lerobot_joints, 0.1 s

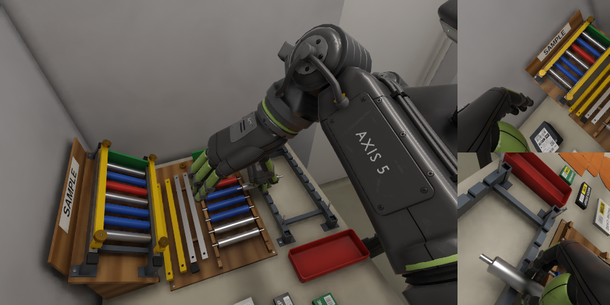R joints 41 51 -48 113 81 -89 -56, 371 -215 75, 8 -27 -96, -25 92 -28, 18, tips 15 30 124, 24 64 125, 6 64 125, -10 41 56, -22 42 51. L joints 124 32 -82 101 89 -97 69, 456 89 459, 0 0 -100, -100 0 0, 96, tips 15 12 123, 21 -106 124, 4 -106 125, -13 -107 122, -28 -104 102. Torso joints 464. Base. Camera 456 355 782, 2 -72 -70, -100 3 -6
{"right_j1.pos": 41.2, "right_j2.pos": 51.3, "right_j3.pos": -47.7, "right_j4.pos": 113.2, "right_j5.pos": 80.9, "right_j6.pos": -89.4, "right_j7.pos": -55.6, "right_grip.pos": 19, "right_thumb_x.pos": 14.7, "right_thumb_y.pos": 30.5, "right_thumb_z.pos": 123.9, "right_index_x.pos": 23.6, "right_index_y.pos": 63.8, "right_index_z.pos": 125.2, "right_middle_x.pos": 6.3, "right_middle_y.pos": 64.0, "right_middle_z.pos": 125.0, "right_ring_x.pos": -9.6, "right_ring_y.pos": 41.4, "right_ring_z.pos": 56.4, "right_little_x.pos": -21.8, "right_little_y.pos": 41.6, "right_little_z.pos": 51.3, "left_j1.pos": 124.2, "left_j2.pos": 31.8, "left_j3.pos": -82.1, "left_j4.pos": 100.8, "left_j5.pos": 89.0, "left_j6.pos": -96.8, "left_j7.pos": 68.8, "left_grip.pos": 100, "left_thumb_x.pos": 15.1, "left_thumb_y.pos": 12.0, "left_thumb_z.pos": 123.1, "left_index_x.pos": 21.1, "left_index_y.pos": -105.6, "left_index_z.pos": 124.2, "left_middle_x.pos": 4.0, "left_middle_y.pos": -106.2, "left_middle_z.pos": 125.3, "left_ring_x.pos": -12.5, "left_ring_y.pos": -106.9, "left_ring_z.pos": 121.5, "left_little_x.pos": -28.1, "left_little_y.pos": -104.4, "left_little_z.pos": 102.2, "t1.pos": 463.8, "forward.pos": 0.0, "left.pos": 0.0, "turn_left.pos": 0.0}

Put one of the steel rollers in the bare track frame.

{"right_j1.pos": 37.4, "right_j2.pos": 60.2, "right_j3.pos": -45.1, "right_j4.pos": 116.2, "right_j5.pos": 83.1, "right_j6.pos": -87.5, "right_j7.pos": -60.1, "right_grip.pos": 4, "right_thumb_x.pos": 17.7, "right_thumb_y.pos": 59.5, "right_thumb_z.pos": 111.9, "right_index_x.pos": 21.2, "right_index_y.pos": 47.2, "right_index_z.pos": 119.2, "right_middle_x.pos": 5.2, "right_middle_y.pos": 49.0, "right_middle_z.pos": 118.0, "right_ring_x.pos": -10.6, "right_ring_y.pos": 42.7, "right_ring_z.pos": 55.7, "right_little_x.pos": -21.3, "right_little_y.pos": 41.0, "right_little_z.pos": 51.8, "left_j1.pos": 124.2, "left_j2.pos": 31.8, "left_j3.pos": -82.1, "left_j4.pos": 100.8, "left_j5.pos": 88.9, "left_j6.pos": -96.8, "left_j7.pos": 68.8, "left_grip.pos": 100, "left_thumb_x.pos": 15.1, "left_thumb_y.pos": 12.0, "left_thumb_z.pos": 123.1, "left_index_x.pos": 21.1, "left_index_y.pos": -105.6, "left_index_z.pos": 124.2, "left_middle_x.pos": 4.0, "left_middle_y.pos": -106.2, "left_middle_z.pos": 125.3, "left_ring_x.pos": -12.5, "left_ring_y.pos": -106.9, "left_ring_z.pos": 121.5, "left_little_x.pos": -28.1, "left_little_y.pos": -104.4, "left_little_z.pos": 102.2, "t1.pos": 463.9, "forward.pos": 0.0, "left.pos": 0.0, "turn_left.pos": 0.0}
